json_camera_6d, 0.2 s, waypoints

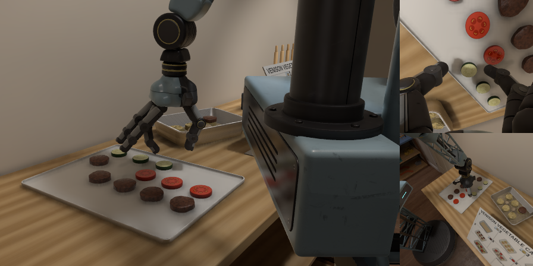R -70 28 939, -5 95 31, -94 7 -35, 66, tips 0 -45 176, 30 125 157, 0 43 178, -30 124 157. Camera 398, 2 -95 -31
{"arm": {"position": [-0.070, 0.028, 0.939], "rotation": [0.351, 0.303, -0.886, -0.935, 0.066, -0.348], "gripper": 0.066, "thumb": [0.000, -0.045, 0.176], "index": [0.030, 0.125, 0.157], "middle": [0.000, 0.043, 0.178], "ring": [-0.030, 0.124, 0.157]}}

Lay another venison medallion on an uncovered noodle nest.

{"arm": {"position": [-0.085, 0.050, 0.888], "rotation": [0.252, 0.299, -0.920, -0.967, 0.038, -0.253], "gripper": 0.067, "thumb": [0.000, -0.045, 0.176], "index": [0.030, 0.124, 0.157], "middle": [0.000, 0.043, 0.178], "ring": [-0.030, 0.124, 0.157]}}
